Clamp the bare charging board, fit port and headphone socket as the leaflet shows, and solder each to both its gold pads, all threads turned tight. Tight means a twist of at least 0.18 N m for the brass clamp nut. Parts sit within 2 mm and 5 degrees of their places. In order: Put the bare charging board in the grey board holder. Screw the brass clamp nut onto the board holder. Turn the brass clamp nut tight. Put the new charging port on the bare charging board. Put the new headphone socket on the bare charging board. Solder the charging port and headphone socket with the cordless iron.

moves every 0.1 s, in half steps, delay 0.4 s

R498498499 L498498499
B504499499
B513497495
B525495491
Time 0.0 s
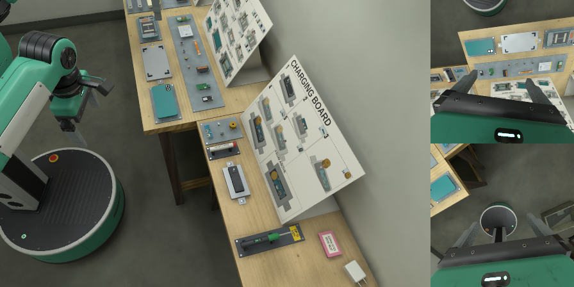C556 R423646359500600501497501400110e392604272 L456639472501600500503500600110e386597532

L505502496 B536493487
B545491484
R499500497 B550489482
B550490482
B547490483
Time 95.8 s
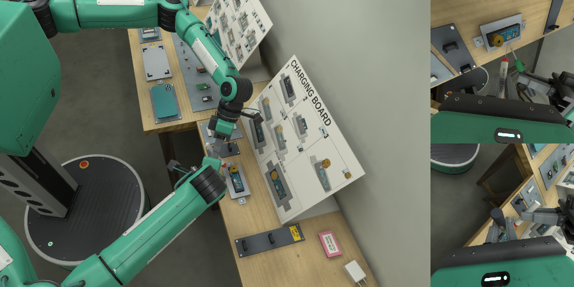C556 R496696352501583555523446581015e426643259 L500695367474582449492446416013e463644473

R576514415471488454500 L516520532534472457500
R584526412469486450500 L519526531535470455500
R586530413469486450500e496498495 L519528531533470454500
R586528413469486450500e494502494 L518524533533470454500
R583526414469486450500e492506493 L517524535535470455500
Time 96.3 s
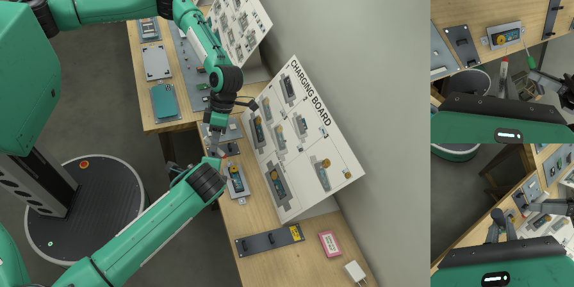C556 R503690342514588546510452587015e424638256 L500690372496591459494459409013e463631478

R580526416469488450500 L516524537535470455500
R572530426473488455500 L513530533534472457500
R560540440478490462500 L511536529529474461500
R537544463486494476500 L507542520518482476500
R514544487 L501544510509492489500
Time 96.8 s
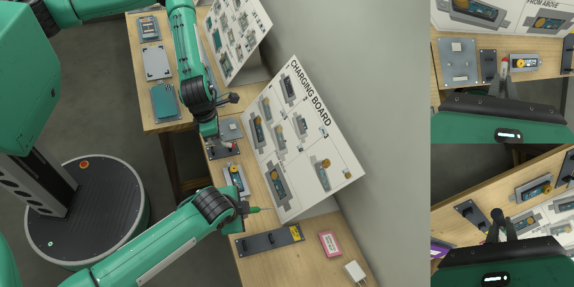C556 R525698319548584525482481597015e422639254 L505697380540591492510487401013e464620470

R500526500498500496500 L499528506
L496510502
hold
hold
R499506502 L499504502
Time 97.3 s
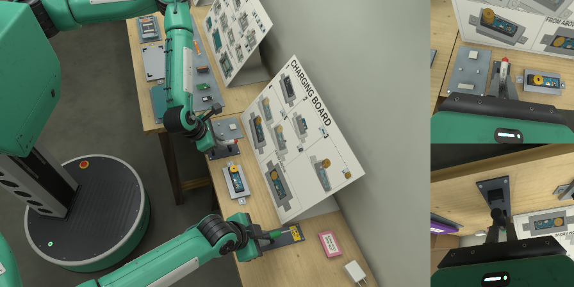C556 R536707308564575518474499597015e421644254 L508706385560579515524501403013e466624461

R501512503 L499512502
R499514502 L499516502
R498514503500500500517 L497514501498500499519
L496508502
R499500502
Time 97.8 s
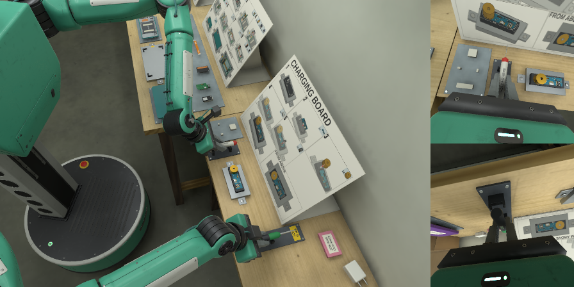C556 R536710308565574517474500597015e421646254 L508709385560579515524501403013e466625460

hold
hold
hold
R488474500500500500503 L491474500500500500503
R479448497500500500524e489472482 L481448496500500500524e499466502
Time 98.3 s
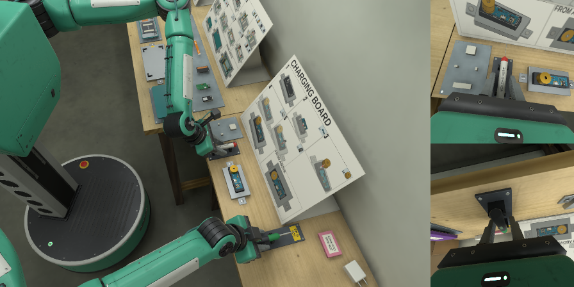C556 R536712308565574517474500597032e421647255 L508711385560579514524500403032e467627460

R472422493e483462477 L472422493
R467412493500500500514e478460474 L469412494500500500514
R472422496e483468481 L475422495
R480444498e487474486 L480444498
R491470500e498488496 L489470499
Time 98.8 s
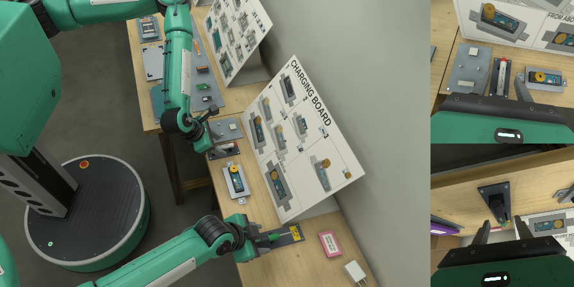C556 R534706307565574517474500597056e420644253 L505705384560579514523500403056e466624461

hold
R499494502
hold
hold
hold
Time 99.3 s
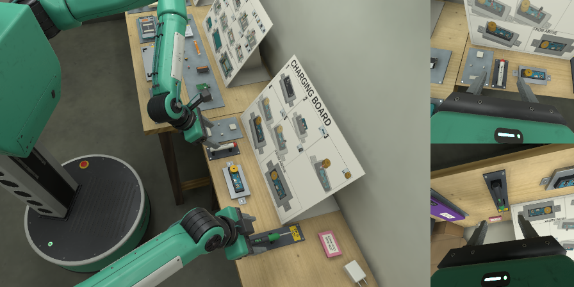C556 R529691306565574517474500597070e415637247 L500690383560579514523500403070e465614462

hold
hold
hold
hold
hold
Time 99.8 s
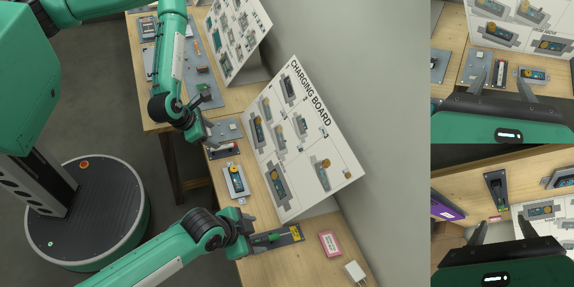C556 R529691306565574517474500597070e415636247 L500690383560579514523500403070e465613462

hold
hold
hold
hold
hold
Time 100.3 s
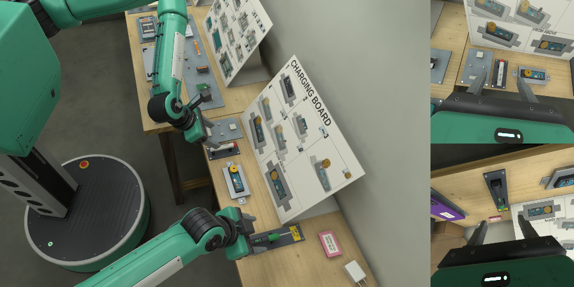C556 R529691306565574517474500597070e415636247 L500690383560579514523500403070e465613462

done
